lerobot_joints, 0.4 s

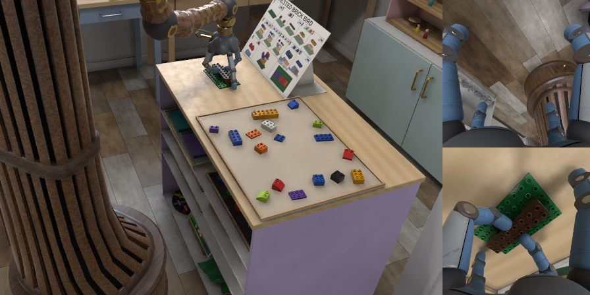R joints -26 28 37 61 -15 -84 31, 714 -179 806, 1 2 -100, 80 -60 0, 26, tips 0 -24 160, 115 0 177, 0 22 160, -116 0 177. L joints -32 24 105 68 -26 -64 85, 428 493 640, 0 0 -100, 85 -53 0, 195, tips 0 110 179, 110 0 179, 0 -110 179, -110 0 179. Torso joints 572. Base. Camera -848 -930 1787, 71 33 -62, 46 -89 5
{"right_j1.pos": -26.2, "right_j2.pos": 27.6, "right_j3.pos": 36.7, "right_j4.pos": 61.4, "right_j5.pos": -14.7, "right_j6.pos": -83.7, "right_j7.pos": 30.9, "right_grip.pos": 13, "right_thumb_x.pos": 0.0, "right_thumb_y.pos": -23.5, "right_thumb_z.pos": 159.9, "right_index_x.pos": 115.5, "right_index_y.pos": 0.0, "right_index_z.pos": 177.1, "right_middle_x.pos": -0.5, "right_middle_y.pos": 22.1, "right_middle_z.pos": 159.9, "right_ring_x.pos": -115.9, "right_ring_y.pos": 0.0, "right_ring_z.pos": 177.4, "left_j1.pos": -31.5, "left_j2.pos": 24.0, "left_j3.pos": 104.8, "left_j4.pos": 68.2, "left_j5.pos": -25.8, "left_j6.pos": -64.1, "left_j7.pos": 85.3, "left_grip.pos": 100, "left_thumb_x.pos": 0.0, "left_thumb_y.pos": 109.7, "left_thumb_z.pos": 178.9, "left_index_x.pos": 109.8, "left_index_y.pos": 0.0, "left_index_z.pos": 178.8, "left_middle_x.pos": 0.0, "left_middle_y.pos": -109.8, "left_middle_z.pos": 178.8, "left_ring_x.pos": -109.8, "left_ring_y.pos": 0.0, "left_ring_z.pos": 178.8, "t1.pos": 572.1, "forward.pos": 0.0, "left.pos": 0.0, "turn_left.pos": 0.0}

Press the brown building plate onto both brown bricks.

{"right_j1.pos": -26.6, "right_j2.pos": 27.1, "right_j3.pos": 36.6, "right_j4.pos": 62.7, "right_j5.pos": -14.5, "right_j6.pos": -84.6, "right_j7.pos": 31.0, "right_grip.pos": 14, "right_thumb_x.pos": 0.0, "right_thumb_y.pos": -25.1, "right_thumb_z.pos": 160.3, "right_index_x.pos": 116.1, "right_index_y.pos": 0.0, "right_index_z.pos": 176.5, "right_middle_x.pos": -0.4, "right_middle_y.pos": 23.4, "right_middle_z.pos": 160.2, "right_ring_x.pos": -115.8, "right_ring_y.pos": 0.0, "right_ring_z.pos": 177.5, "left_j1.pos": -31.9, "left_j2.pos": 24.0, "left_j3.pos": 105.1, "left_j4.pos": 68.7, "left_j5.pos": -25.6, "left_j6.pos": -64.4, "left_j7.pos": 85.1, "left_grip.pos": 100, "left_thumb_x.pos": 0.0, "left_thumb_y.pos": 109.7, "left_thumb_z.pos": 178.9, "left_index_x.pos": 109.8, "left_index_y.pos": 0.0, "left_index_z.pos": 178.8, "left_middle_x.pos": 0.0, "left_middle_y.pos": -109.8, "left_middle_z.pos": 178.8, "left_ring_x.pos": -109.8, "left_ring_y.pos": 0.0, "left_ring_z.pos": 178.8, "t1.pos": 571.4, "forward.pos": 0.1, "left.pos": 0.1, "turn_left.pos": 0.0}
